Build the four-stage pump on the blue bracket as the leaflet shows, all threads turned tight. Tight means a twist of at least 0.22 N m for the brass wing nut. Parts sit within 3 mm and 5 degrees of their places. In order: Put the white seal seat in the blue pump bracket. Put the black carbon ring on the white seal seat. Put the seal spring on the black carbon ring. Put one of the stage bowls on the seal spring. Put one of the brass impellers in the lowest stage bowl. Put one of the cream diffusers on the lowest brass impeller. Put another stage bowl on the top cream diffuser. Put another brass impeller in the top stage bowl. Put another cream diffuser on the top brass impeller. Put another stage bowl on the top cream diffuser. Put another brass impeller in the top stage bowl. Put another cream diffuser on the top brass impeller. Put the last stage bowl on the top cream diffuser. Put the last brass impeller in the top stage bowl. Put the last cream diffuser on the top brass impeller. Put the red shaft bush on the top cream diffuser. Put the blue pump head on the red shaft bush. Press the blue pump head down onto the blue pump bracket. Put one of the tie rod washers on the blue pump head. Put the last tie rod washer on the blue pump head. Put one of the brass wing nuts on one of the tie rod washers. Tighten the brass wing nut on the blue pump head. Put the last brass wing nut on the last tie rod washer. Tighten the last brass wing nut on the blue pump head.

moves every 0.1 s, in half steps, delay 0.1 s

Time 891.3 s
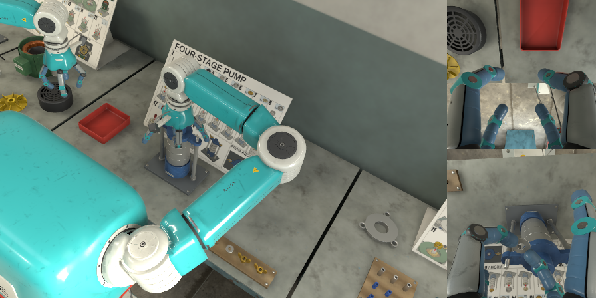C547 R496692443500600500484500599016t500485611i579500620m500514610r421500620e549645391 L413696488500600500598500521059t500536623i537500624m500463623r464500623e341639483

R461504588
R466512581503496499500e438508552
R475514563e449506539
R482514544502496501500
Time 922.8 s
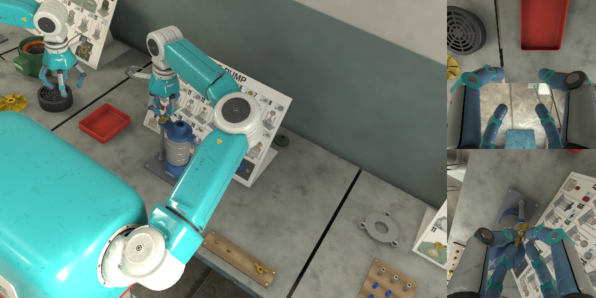C547 R486691465500600500570500571019t500484623i517500623m500516623r484500623e528639406 L413696488501600500598499521059t500536623i537500624m500463623r464500623e341639483

R498498499500390500500
R498496499500390500500
R499498497500390500500e504512501
R501498498503390499500
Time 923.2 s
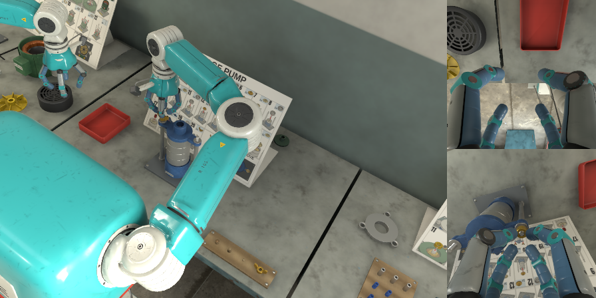C547 R486691465500600500496500600020t500484624i517500623m500517623r484500623e529644408 L414696488500600500598500521059t500536623i537500624m500463623r464500623e341639483

R498496499503390499500
R498498499500390500500
R498498499500390500500e501512503
R499498497500392500500
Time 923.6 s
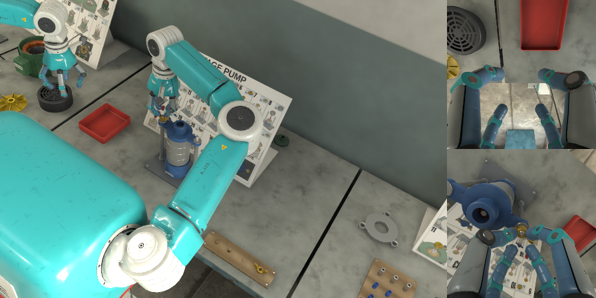C547 R486691465500600500425500566020t500484624i517500623m500517623r484500623e530647408 L414696488500600500598500521059t500536623i537500624m500463623r464500623e341639483

R501496498501392498500
R501496498500390500500
R498496499502390501500e501508503
R498498499502390501500
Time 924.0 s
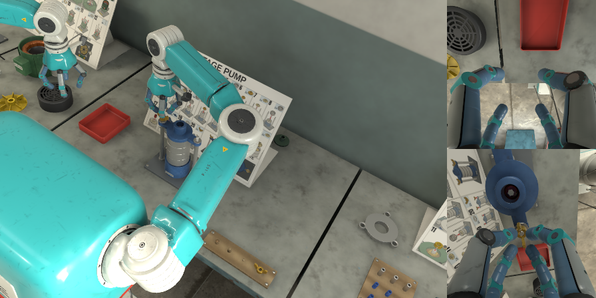C547 R486691465500600500400500492020t500484624i517500623m500517623r484500623e530649409 L414696488500600500598500521059t500536623i537500624m500463623r464500623e341639483

R499498497500390500500
R499498497500390500500
R498498499503390499500e499504502
R499498497503390499500
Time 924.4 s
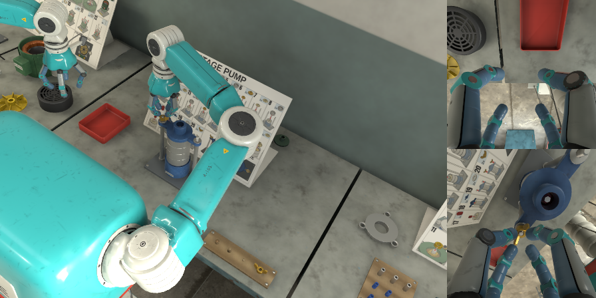C547 R486691465500600500437500422020t500484624i517500623m500517623r484500623e530652410 L414696488500600500598500521059t500536623i537500624m500463623r464500623e341639483

R499496497500390500500
R501498498500398500500
R500496500502436501500
R499496497500476500500
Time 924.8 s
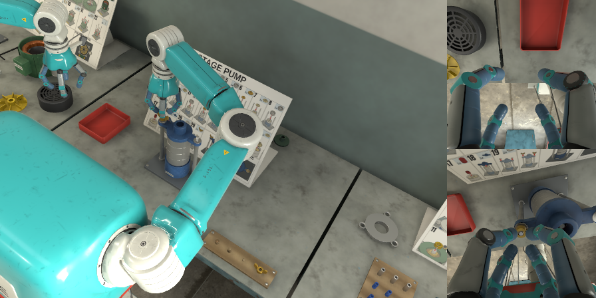C547 R486691465500600500507500400020t500484624i517500623m500517623r484500623e530653410 L414696488500600500598500521059t500536623i537500624m500463623r464500623e341639483

R499498497500496500500
R498498499
R500500500500502500500
R498516499500512500500
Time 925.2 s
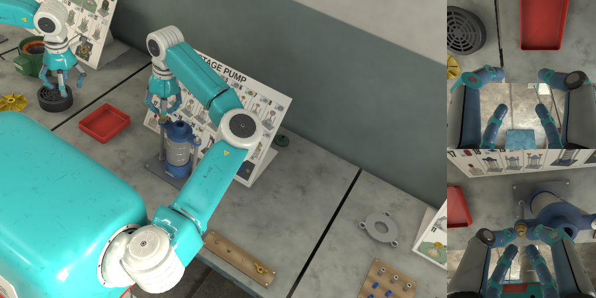C547 R486691465500600500511500401020t500484624i517500623m500517623r484500623e530654410 L414696488500600500598500521059t500536623i537500624m500463623r464500623e341639483

R499532497500528500500
R501526498500562500500e508506496
R500508500500592500500
R498498499500606500500
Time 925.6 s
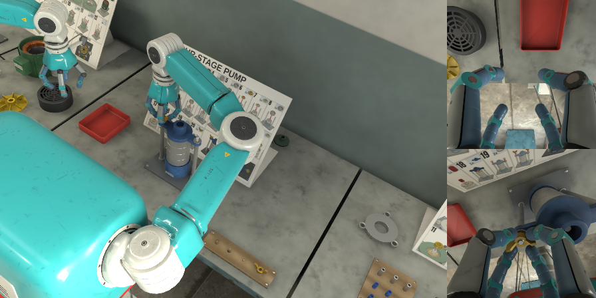C547 R486696465500600500479500402020t500484624i517500623m500517623r483500623e531656410 L414696488500600500598500521059t500536623i537500624m500463623r464500623e341639483

R498498499500610500500
R501498498498612499500e498490499
R501496498498612499500r499500500
R500496500500610500500i499500500
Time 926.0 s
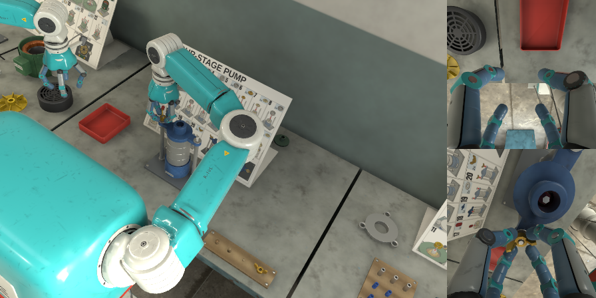C547 R486696465500600500415500448020t500484624i517500623m500517623r483500623e531654410 L414696488500600500598500521059t500536623i537500624m500463623r464500623e341639483

R500498500500610500500e501490496
R499498497500610500500
R499498497500610500500
R501498498498612499500r501500500e500488496
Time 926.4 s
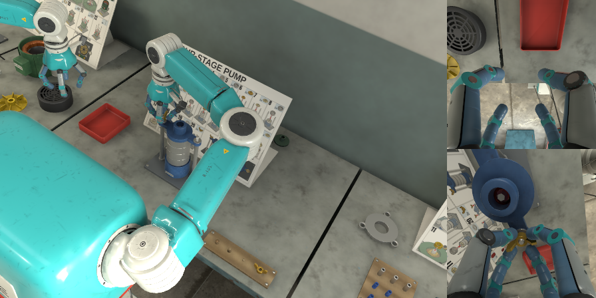C547 R486696465500600501403500526020t500484624i517500623m500517623r482500623e531652409 L413696488501600500598499521059t500536623i537500624m500463623r464500623e341639483

R500496500497612501500
R500496500500610500500i499500500
R501498498500610500500
R499498497500610500500e500484496
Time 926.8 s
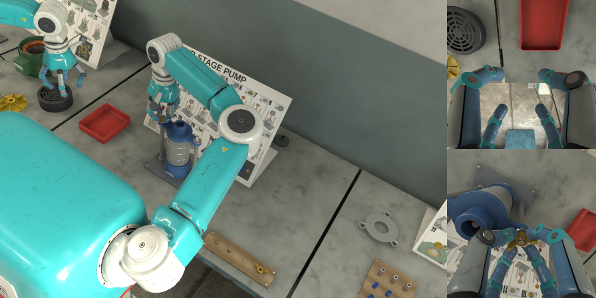C547 R486696465500600500452500588020t500484624i517500624m500517623r483500623e531650409 L414696488500600500598500521059t500536623i537500624m500463623r464500623e341639483

R499498497500612500500
R499496497500612500500
R499498497499610502500i498500499
R498498499500610500500r501500499e495482496
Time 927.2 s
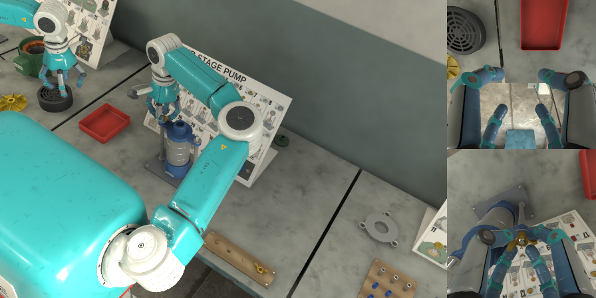C547 R486696465500600500532500595020t500484624i517500624m500517623r483500623e530647408 L414696488501600500598500521059t500536623i537500624m500463623r464500623e341639483

R499498497498610499500
R499496497500610500500
R501496498500610500500
R501496498500612500500e493478495
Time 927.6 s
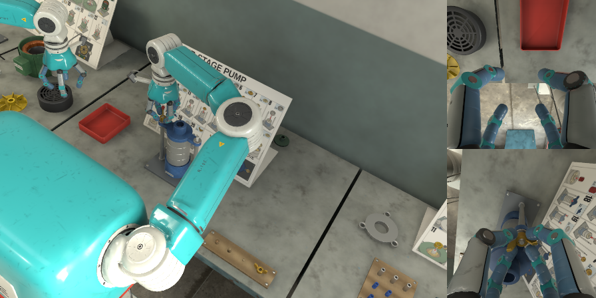C547 R486696465500600500590500543020t500484624i517500623m500517623r483500623e530644408 L414696488500600500598500521059t500536623i537500624m500463623r464500623e341639483

R500494500500602500500i498500499
R499478497500550500500
R499464497500490500500
R501470498500438500500
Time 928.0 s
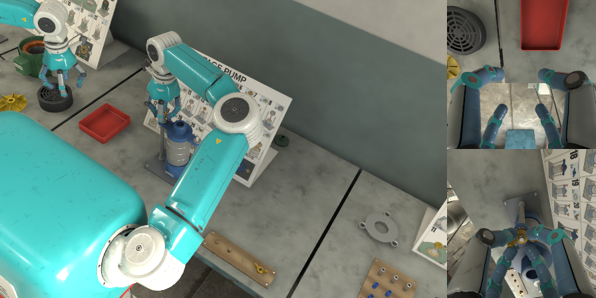C547 R486692465500600500600500496020t500484624i516500623m500517623r484500623e528639406 L414696488500600500598500521059t500536623i537500624m500463623r464500623e341639483

R498486499500406500500i499500500r500500501
R498496499500394500500i501500501e503514503
R500498500502390501500
R499496497502390501500i501500500
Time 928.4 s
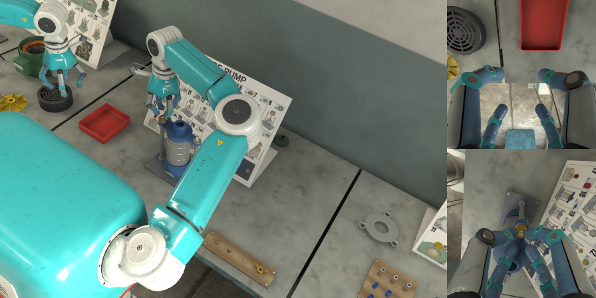C547 R486691465500600500583500556020t500484624i516500623m500517623r483500624e529641407 L414696488500600500598500521059t500536623i537500624m500463623r464500623e341639483

R499498497500390500500
R498498499500390500500e500512504
R498498499501390498500
R499498497503390499500
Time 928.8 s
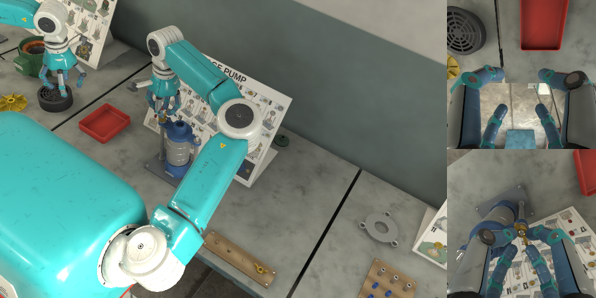C547 R486691465500600500506500600020t500484624i517500623m500517623r483500624e529645408 L414696488501600500598499521059t500536623i537500624m500463623r464500623e341639483

R499498497500390500500
R501498498500390500500e501508503
R498498499500390500500
R499496497502390501500
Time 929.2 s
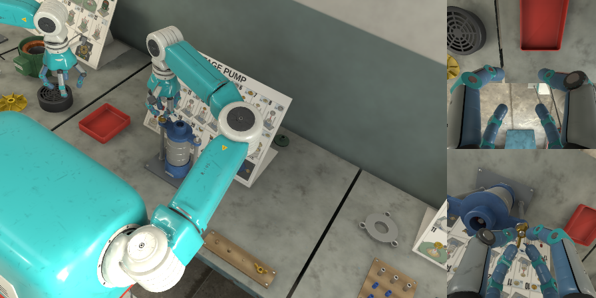C547 R486691465500600500440500580020t500484624i517500623m500517623r483500624e530647409 L414696488500600500598500521059t500536623i537500624m500463623r464500623e341639483

R501498498500392500500
R500498500501392498500
R498498499500390500500e499508502
R499496497502390501500
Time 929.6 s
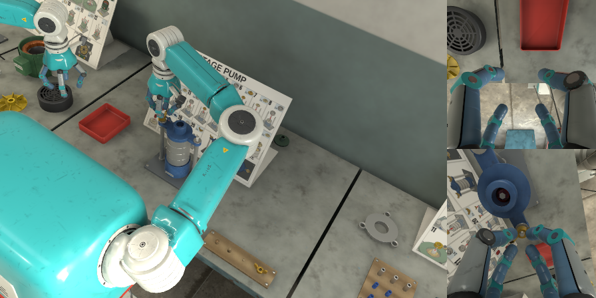C547 R486691465500600500400500502020t500484624i517500623m500517623r483500624e530651410 L414696488500600500598500521059t500536623i537500624m500463623r464500623e341639483

R499496497502390501500
R498498499500390500500
R498498499501390498500e500504500
R498496499502390501500
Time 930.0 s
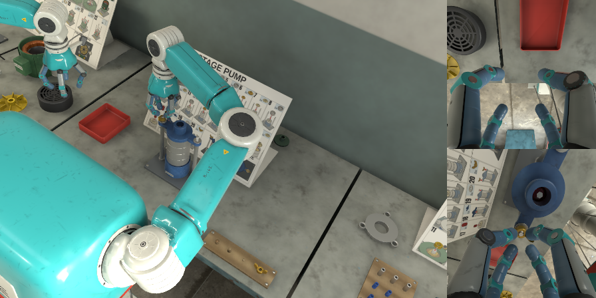C547 R486691465500600500430500429020t500484624i517500623m500517623r483500624e530653410 L414696488500600500598500521059t500536623i537500624m500463623r464500623e341639483

R501496498502390501500
R501498498500390500500
R499498497501398498500
R498498499502436501500
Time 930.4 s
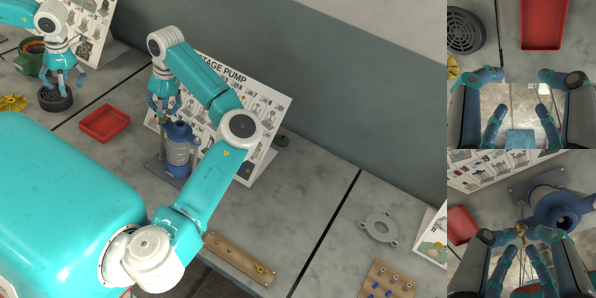C547 R486691465500600500492500400020t500484624i517500623m500517623r483500624e530654411 L414696488500600500598500521059t500536623i537500624m500463623r464500623e341639483

R499498497500476500500
R499496497500496500500
hold
R498500499
R501518498e505502498
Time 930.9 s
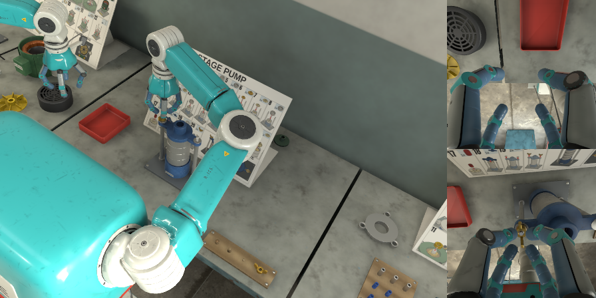C547 R486691465500600500512500401020t500484624i517500623m500517623r483500624e530655411 L414696488500600500598500521059t500536623i537500624m500463623r464500623e341639483

R499534497500508500500e507510498
R500524500500548500500e504510500
R500506500500588500500
R499498497500608500500
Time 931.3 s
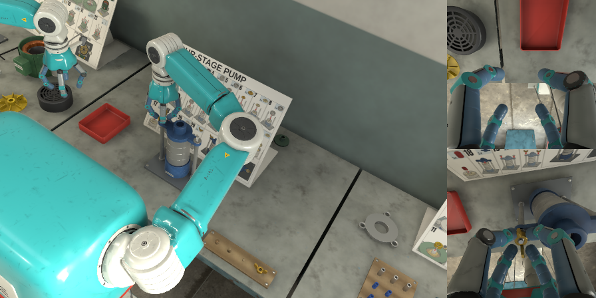C547 R486696465500600500498500400020t500484624i517500623m500517623r483500624e531657410 L414696488500600500598500521059t500536623i537500624m500463623r464500623e341639483

R499498497500612500500t500499499
R501498498498614499500
R501496498498614499500e501490496
R499496497500612500500
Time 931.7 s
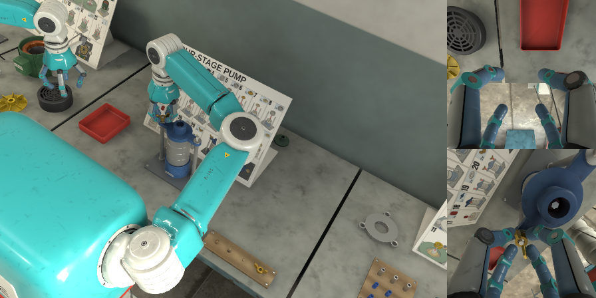C547 R486696465500600500426500433021t500483623i517500623m500517623r483500624e531656410 L414696488500600500598500521059t500536623i537500624m500463623r464500623e341639483

R499496497500612500500
R499498497500612500500t500501500
R498498499500614500500e499486497
R498496499500614500500m500499499
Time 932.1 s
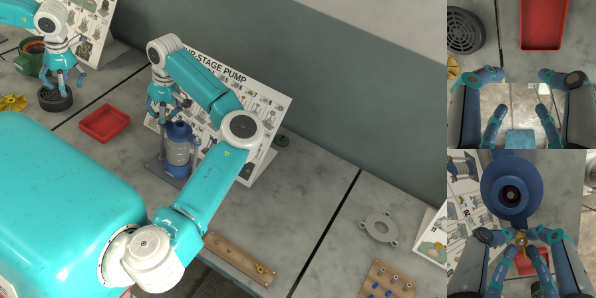C547 R486696465500600500400500509021t500482623i517500623m500517623r483500624e531654410 L414696488500600500598500521059t500536623i537500624m500463623r464500623e341639483

R501496498499612502500t500501500
R501498498499612502500t500502500
R501498498498614499500e500486496
R498496499498614499500
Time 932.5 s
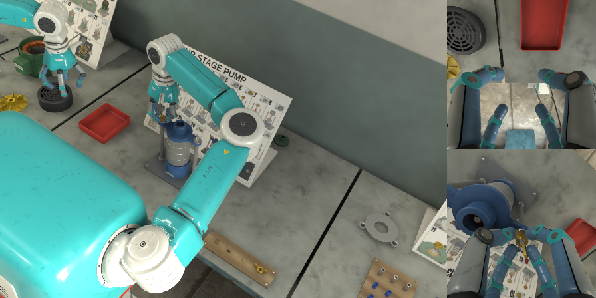C547 R486696465500600500440500580021t500483623i517500623m500517623r483500624e531652409 L414696488500600500598500521059t500536623i537500624m500463623r464500623e341639483

R498496499500612500500
R500498500500612500500
R501498498500614500500e500486496
R499498497500614500500
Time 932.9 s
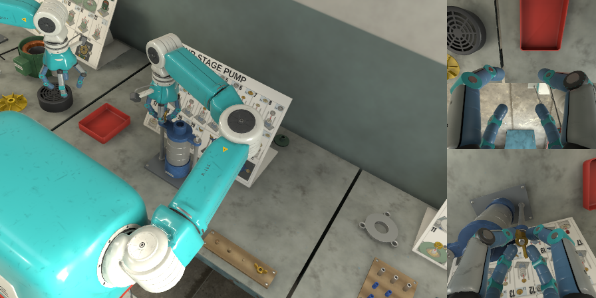C547 R486696465500600500518500598021t500483623i517500623m500517623r483500624e531650409 L414696488500600500598500521059t500536623i537500624m500463623r464500623e341639483

R499496497500612500500m500498500
R501496498500612500500
R501498498500614500500e497482497
R499498497500614500500
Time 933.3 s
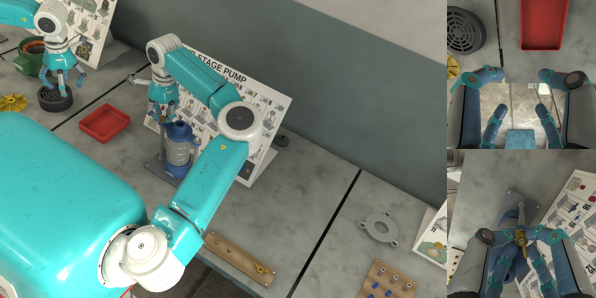C547 R486696465500600500585500553020t500484623i517500623m500517623r483500624e530647408 L414696488500600500598500521059t500536623i537500624m500463623r464500623e341639483

R499494497500604500500
R499478497500550500500
R498462499500490500500t500500499
R498468499500438500500e496494499
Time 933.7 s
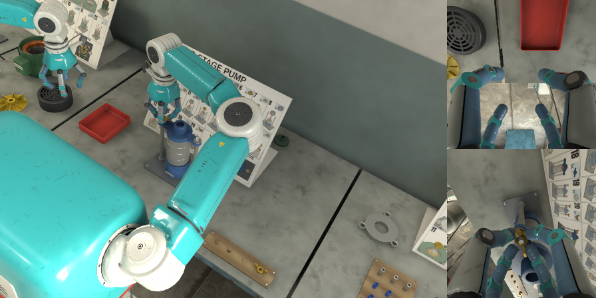C547 R486694465501600500600500493019t500484623i517500623m500516623r483500624e529642407 L414696488500600500598500521059t500536623i537500624m500463623r464500623e341639483

R499488497500406500500m500500499e499506504
R501498498500394500500t500499500m500501500e503512503
R498498499500392500500
R498498499502390501500
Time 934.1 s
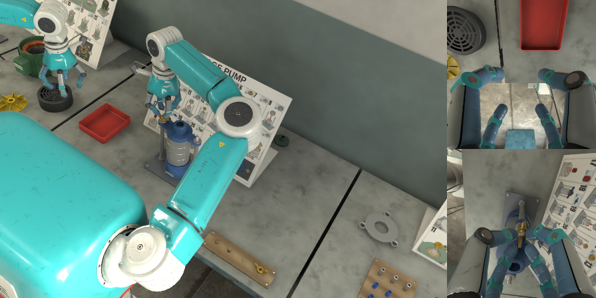C547 R486691465500600500588500548019t500484622i517500623m500516623r483500624e529643408 L414696488500600500598500521059t500536623i537500624m500463623r464500623e341639483

R498498499502390501500
R501498498500390500500
R499496497500390500500e502508501
R498498499500390500500
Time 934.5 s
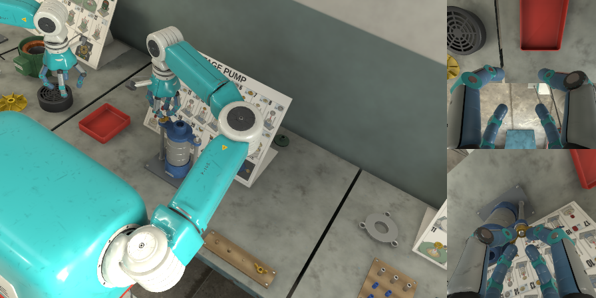C547 R486691465500600500516500599020t500483623i517500623m500516623r483500624e530648409 L414696488500600500598500521059t500536623i537500624m500463623r464500623e341639483

R499496497501390498500
R501498498501390498500
R500498500502392501500
R498498499500390500500e499506502
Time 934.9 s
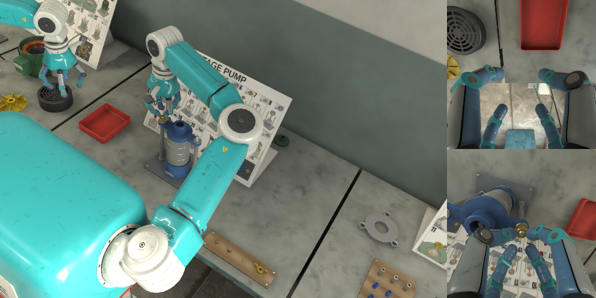C547 R486691465501600500448500585020t500483623i517500623m500516623r483500624e530650409 L414696488500600500598500521059t500536623i537500624m500463623r464500623e341639483

R499496497500390500500
R499496497502390501500
R498498499502390501500
R498498499501390498500
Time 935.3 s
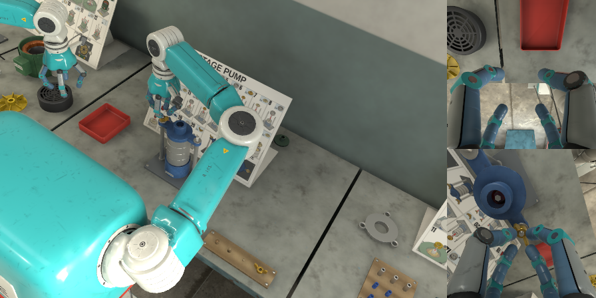C547 R486691465500600500401500511020t500483623i517500623m500516623r483500624e530653410 L414696488501600500598500521059t500536623i537500624m500463623r464500623e341639483

R498498499501390498500e500506500
R499498497500390500500
R501496498500392500500
R501496498502390501500e503500499
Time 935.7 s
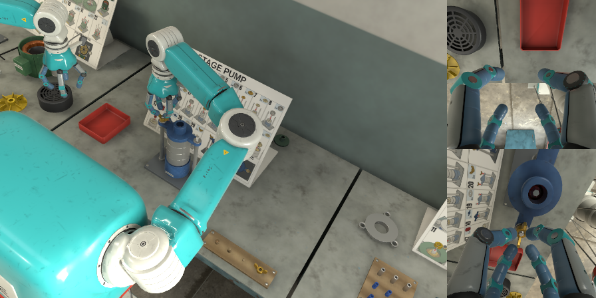C547 R486691465500600500417500444020t500483623i517500623m500516623r483500624e530654410 L413696488500600500598500521059t500536623i537500624m500463623r464500623e341639483

R499498497502390501500e505484493
R499498497500390500500
R498496499500398500500
R498498499502436501500
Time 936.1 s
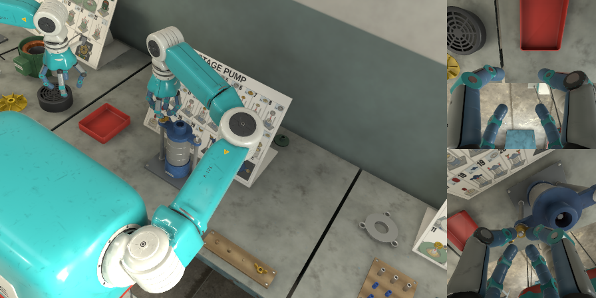C547 R486691465500600500493500400020t500483623i517500623m500516623r483500624e530653410 L414696488501600500598499521059t500536623i537500624m500463623r464500623e341639483

R501496498502476501500
hold
hold
R498518499500512500500
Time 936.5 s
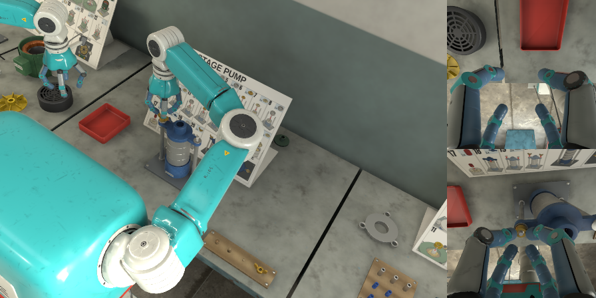C547 R486691465500600500512500401020t500483623i517500623m500516623r483500624e530654410 L414696488500600500598500521059t500536623i537500624m500463623r464500623e341639483

R498536499500530500500e504510501
R498528499498562499500
R499506497500592500500
R499498497500608500500
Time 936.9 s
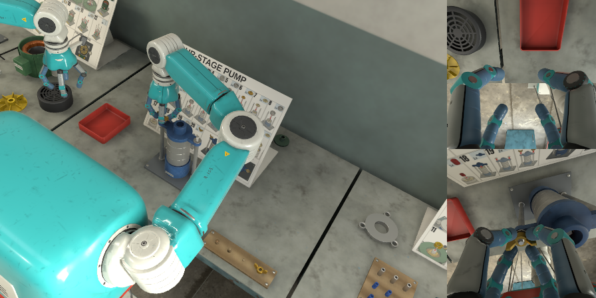C547 R486696465500600500479500402020t500483623i517500623m500516623r483500624e531655410 L414696488500600500598500521059t500536623i537500624m500463623r464500623e341639483

R501498498498612499500r500500499
R498496499498610499500e499490497
R498496499500610500500
R501498498500610500500
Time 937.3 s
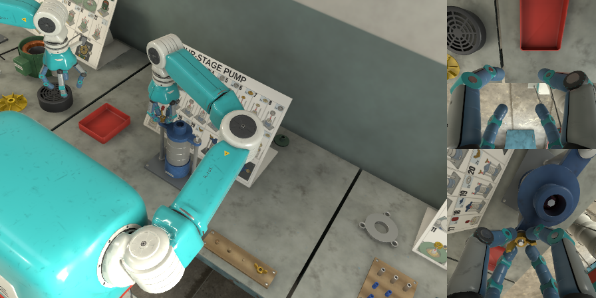C547 R486696465500600500421500439020t500483623i517500623m500516623r483500623e531654410 L414696488500600500598500521059t500536623i537500624m500463623r464500623e341639483

R499498497500610500500i499500500e499486497
R498496499498612499500
R500496500498612499500
R501498498500610500500
